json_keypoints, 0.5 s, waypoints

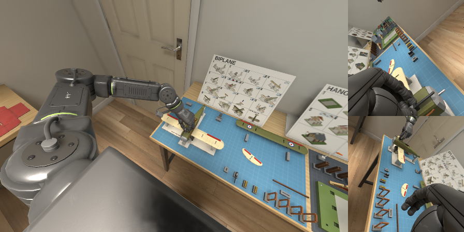R 301 -450 1045, 0 0 -100, 50 87 0, 50, tips 13 8 104, 20 70 105, 5 70 105, -8 34 55, -18 33 50. L 413 157 925, 1 -2 -100, -8 100 -2, 2, tips 13 -33 104, 21 -47 106, 5 -47 105, -9 -36 47, -18 -35 43. Base. Head 32 53. Camera 116 38 1435, 52 32 -79, 52 -85 0
{"right": {"points": [301.9, -449.2, 1165.0, 283.8, -479.8, 1045.2, 318.8, -419.3, 1044.9], "thumb": [12.6, 7.8, 104.2], "index": [19.7, 70.1, 105.3], "middle": [4.9, 70.4, 104.9], "ring": [-8.0, 33.8, 55.5], "little": [-18.0, 32.9, 49.9]}, "left": {"points": [411.9, 159.9, 1044.6, 411.7, 168.2, 924.4, 413.4, 146.5, 924.9], "thumb": [13.4, -32.6, 104.2], "index": [20.8, -46.5, 105.7], "middle": [4.6, -47.3, 104.7], "ring": [-8.9, -35.6, 47.3], "little": [-18.4, -35.2, 43.0]}, "base": [0.0, 0.0, 0.000], "head": [0.552, 0.916]}

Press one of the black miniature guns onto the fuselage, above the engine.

{"right": {"points": [301.7, -449.2, 1165.1, 283.6, -479.9, 1045.3, 318.7, -419.0, 1044.9], "thumb": [12.5, 7.9, 104.2], "index": [19.4, 70.6, 105.3], "middle": [4.9, 70.3, 104.9], "ring": [-8.0, 33.8, 54.7], "little": [-17.9, 32.9, 50.0]}, "left": {"points": [411.4, 160.4, 1039.1, 411.7, 167.2, 918.9, 413.2, 147.2, 919.4], "thumb": [16.9, -52.0, 96.2], "index": [17.9, -35.5, 101.3], "middle": [4.3, -37.8, 100.1], "ring": [-9.1, -35.8, 47.0], "little": [-17.8, -34.4, 43.5]}, "base": [0.1, 0.1, 0.000]}
